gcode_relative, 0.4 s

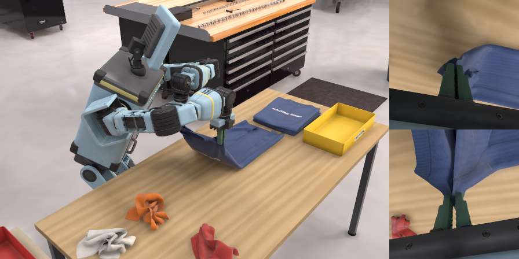R 507 -159 220, -4 -4 -100, 52 85 -6, 7. L 307 -47 224, -2 -3 -100, 52 85 -4, 2. Base. Camera 690 -1604 1138, -17 84 -51, 98 19 -2

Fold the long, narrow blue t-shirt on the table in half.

T1 G91 G1 X3.3 Y3.8 Z5.5 A-0.3 B0.3 C-0.1 S7.1
T2 G91 G1 X3.2 Y4.7 Z4.8 A0.0 B0.0 C0.0 S0.3
